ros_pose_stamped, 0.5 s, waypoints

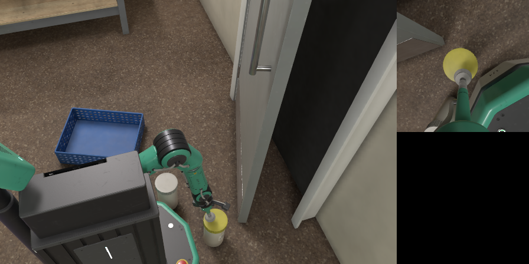R 76 -365 240, 1 -18 -98, -82 56 -11, 40. Camera -516 -104 1684, 57 -19 -80, -30 -95 2
pose: {position: {x: 0.0763, y: -0.3652, z: 0.2398}, orientation: {x: 0.464, y: -0.881, z: 0.080, w: 0.038}}
gripper: {position: 0.0400}

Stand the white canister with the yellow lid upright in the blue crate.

pose: {position: {x: 0.0745, y: -0.3722, z: 0.2064}, orientation: {x: 0.464, y: -0.882, z: 0.079, w: 0.041}}
